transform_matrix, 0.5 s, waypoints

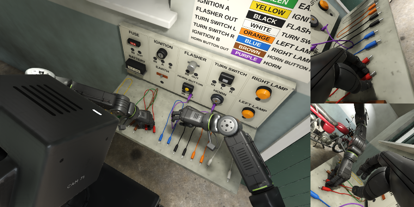R 439 -49 171, 7 50 -87, -10 87 49, 21, tips 13 22 104, 20 56 105, 6 56 105, -8 33 56, -18 32 50. L 421 91 13, 0 0 -100, -49 87 0, 12, tips 13 -27 105, 20 -51 106, 5 -50 106, -8 -34 55, -18 -33 49. Base. Camera 80 -153 868, 47 27 -84, 49 -87 -1
right matrix: -0.992 -0.099 0.075 0.439 -0.049 0.867 0.495 -0.049 -0.114 0.488 -0.865 0.171; gripper: 0.021; thumb: 0.013 0.022 0.104; index: 0.020 0.056 0.105; middle: 0.006 0.056 0.105; ring: -0.008 0.033 0.056; little: -0.018 0.032 0.050
left matrix: -0.869 -0.495 -0.001 0.421 -0.495 0.869 -0.001 0.091 0.001 -0.001 -1.000 0.013; gripper: 0.012; thumb: 0.013 -0.027 0.105; index: 0.020 -0.051 0.106; middle: 0.005 -0.050 0.106; ring: -0.008 -0.034 0.055; little: -0.018 -0.033 0.049
base: 0.000 0.000 0.000

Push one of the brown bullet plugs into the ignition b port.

right matrix: -0.992 -0.099 0.074 0.439 -0.049 0.867 0.495 -0.049 -0.113 0.488 -0.865 0.171; thumb: 0.013 0.022 0.105; middle: 0.006 0.057 0.105; little: -0.018 0.033 0.050
left matrix: -0.869 -0.495 -0.001 0.421 -0.495 0.869 -0.001 0.091 0.002 0.000 -1.000 0.010; gripper: 0.000; thumb: 0.014 -0.041 0.101; index: 0.019 -0.043 0.104; middle: 0.005 -0.042 0.103; ring: -0.008 -0.034 0.052; little: -0.017 -0.033 0.047
